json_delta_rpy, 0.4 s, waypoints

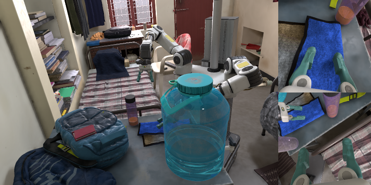R 420 -233 205, 47 23 -85, 43 -90 0, 72. L 551 -50 38, 39 -66 -65, -86 -51 0, 38. Camera 1311 515 717, -66 -60 -45, -63 77 -11

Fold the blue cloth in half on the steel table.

{"right": {"position": {"x": -0.1, "y": -0.6, "z": -0.2}, "rotation": {"roll": 0.2, "pitch": -0.1, "yaw": -0.1}}, "left": {"position": {"x": -3.0, "y": 2.5, "z": -17.5}, "rotation": {"roll": -0.1, "pitch": 0.2, "yaw": -0.5}, "grip": 0.54}}
